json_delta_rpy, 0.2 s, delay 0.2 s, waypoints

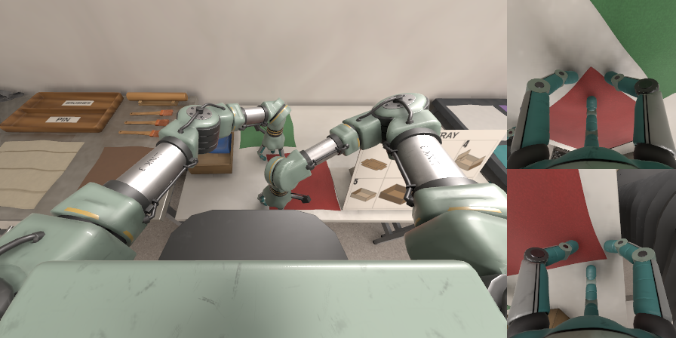R 325 -80 815, 2 -1 -100, -70 71 -2, 45, tips 0 -31 147, 27 14 146, -27 15 146. L 554 -82 815, -1 -1 -100, 97 -26 -1, 46, tips 0 31 146, 27 -15 146, -27 -15 146. Base. Head 0 57. Camera 95 -1 1422, 54 0 -84, 0 -100 0

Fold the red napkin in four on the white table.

{"right": {"position": {"x": 0.1, "y": -0.9, "z": -3.0}, "rotation": {"roll": -0.1, "pitch": -0.1, "yaw": 0.5}, "grip": 0.30, "thumb": {"thumb_x": 0.0, "thumb_y": 4.0, "thumb_z": 0.0}, "index": {"index_x": -2.7, "index_y": 0.4, "index_z": 0.8}, "middle": {"middle_x": 3.2, "middle_y": -0.7, "middle_z": 1.0}}, "left": {"position": {"x": -0.1, "y": 0.1, "z": -3.2}, "rotation": {"roll": -0.1, "pitch": 0.1, "yaw": 0.0}, "grip": 0.30, "thumb": {"thumb_x": 0.0, "thumb_y": -3.4, "thumb_z": 0.8}, "index": {"index_x": -3.0, "index_y": 1.6, "index_z": 1.0}, "middle": {"middle_x": 2.8, "middle_y": 1.4, "middle_z": 0.9}}, "base": {"forward": 0.0, "left": 0.7, "turn_left": 0.0}}
